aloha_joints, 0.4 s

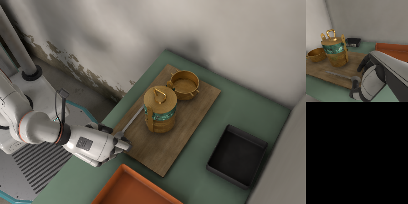R joints -6 -7 135 61 42 -64, 489 235 34, -15 57 -81, 96 26 0, 19, tips 24 38 155, 24 95 157, 9 62 105, -14 57 93, -31 56 84. Torso joints 309. Base. Camera 902 65 908, -42 33 -84, 65 76 -3
[-0.104, -0.114, 2.351, 1.071, 0.738, -1.110, 0.14, 0.024, 0.038, 0.155, 0.024, 0.095, 0.157, 0.009, 0.062, 0.105, -0.014, 0.057, 0.093, -0.031, 0.056, 0.084, 0.309, 0.000, 0.000, 0.000]

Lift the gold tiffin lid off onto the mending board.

[-0.066, -0.202, 2.258, 0.825, 0.860, -0.902, 0.14, 0.024, 0.038, 0.155, 0.024, 0.095, 0.157, 0.009, 0.062, 0.105, -0.014, 0.057, 0.094, -0.030, 0.056, 0.085, 0.309, 0.000, 0.000, 0.000]
